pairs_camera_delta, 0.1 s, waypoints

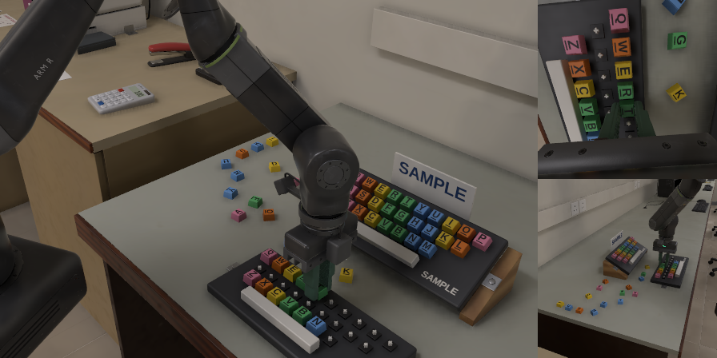R 77 167 898, 0 85 53, 73 -36 58, 20. Base. Camera 654, 0 -85 -53

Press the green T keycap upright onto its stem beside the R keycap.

position x=+0 y=+0 z=+1 rotation rx=+0.0 ry=+0.3 rz=+0.5 grip=+4 | base forward=+0 left=+0 turn_left=+0.0
